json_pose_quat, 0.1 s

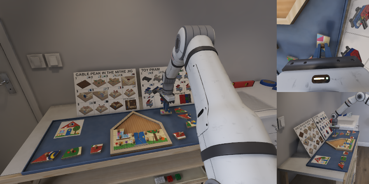R 693 -136 44, 0 -1 -100, 99 13 0, 12. Camera 22 165 548, 87 -15 -47, -17 -98 -1
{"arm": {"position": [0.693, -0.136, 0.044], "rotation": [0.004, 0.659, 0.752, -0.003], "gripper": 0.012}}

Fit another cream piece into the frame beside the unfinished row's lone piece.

{"arm": {"position": [0.686, -0.122, 0.077], "gripper": 0.000}}
